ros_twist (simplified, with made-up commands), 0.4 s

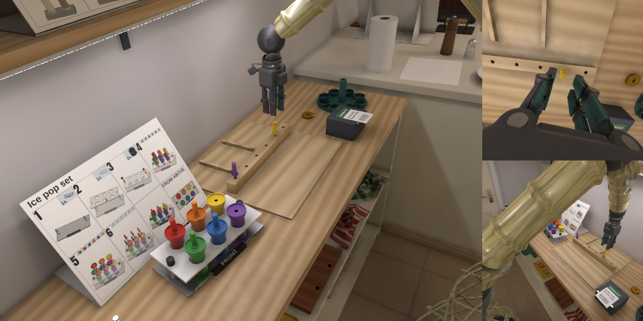R 776 -400 1026, 0 0 -100, -40 -91 -1, 32. Base. Camera 493 711 1616, 29 -76 -58, -95 -30 -8

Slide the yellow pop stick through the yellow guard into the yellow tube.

twist: {linear: {x: -0.001, y: -0.009, z: -0.019}, angular: {x: 0.00, y: 0.00, z: 0.00}}
gripper: {position: 0.032}
cmd_vel: {linear: {x: 0.000, y: 0.000}, angular: {z: 0.000}}
